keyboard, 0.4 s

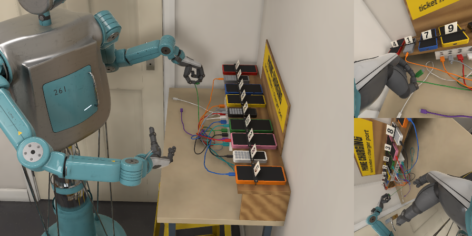R -46 871 1152, 7 -21 98, 58 80 13, 96, tips 15 -12 123, 21 106 124, 4 106 125. L 88 927 1634, 15 96 -25, -86 0 -51, 0, tips 16 -40 106, 19 -53 108, 6 -45 63. Base. Camera 1072, 0 56 83, 100 0 0

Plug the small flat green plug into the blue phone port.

L> d25 f2 s16 k1 q28 l1
